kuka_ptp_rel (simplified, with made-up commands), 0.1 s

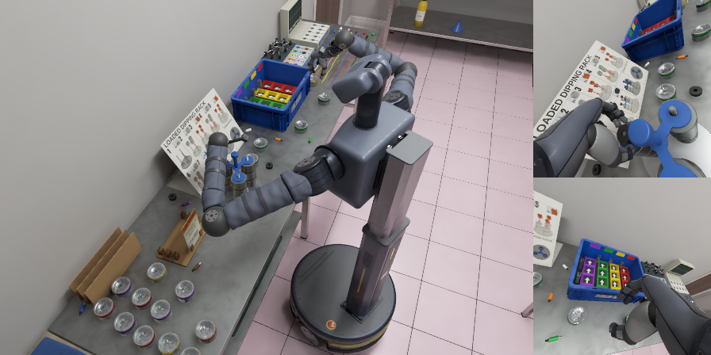R joints 64 68 -39 115 68 -89 45, 520 -330 312, 1 9 -100, 100 -10 0, 42, tips 15 18 125, 24 75 126, 6 75 125, -10 40 66, -22 39 60. L joints 54 64 -52 116 67 -66 20, 517 249 183, 0 0 -100, -89 46 0, 40, tips 16 -19 124, 24 -74 125, 6 -75 125, -10 -40 66, -22 -39 59. Torso joints 725. Base. Camera -439 881 1305, 50 -45 -74, -70 -71 -4

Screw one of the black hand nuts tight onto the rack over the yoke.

R: GRIP(42.1)
L: PTP_REL {A1 0.04, A2 -0.11, A3 -0.01, A4 -0.12, A5 -0.02, A6 -0.02, A7 -0.05}
L: GRIP(38.4)
L: SET_thumb({thumb_x -1.0, thumb_y -2.6, thumb_z 0.0})
L: SET_index({index_x 0.0, index_y 2.0, index_z 0.0})
L: SET_middle({middle_x 0.5, middle_y 2.0, middle_z 0.1})
